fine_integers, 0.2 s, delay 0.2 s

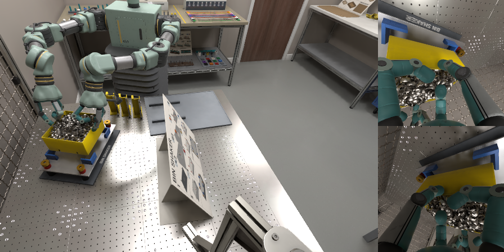R 727 -144 170, 42 9 -90, -53 83 -16, 11, tips 0 -2 148, 17 10 108, -16 10 108. L 728 23 171, 42 -6 -91, 52 83 18, 11, tips 0 2 148, 17 -9 108, -16 -10 108. Base. Camera 1279 432 767, -72 -4 -69, -12 99 6
72709,-14419,16980,-8004,25802,-540,1068,0,-209,14799,1651,968,10833,-1615,961,10822,72830,2263,17133,7939,25898,915,1075,0,177,14800,1689,-913,10826,-1648,-977,10815,0,0,0

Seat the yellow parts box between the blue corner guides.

72598,-13059,15758,-8367,25539,-245,2489,0,2380,12808,1629,991,10850,-1605,965,10810,72439,572,15927,8081,25733,663,2609,0,-2404,12936,1698,-925,10830,-1655,-988,10807,15,-11,-2
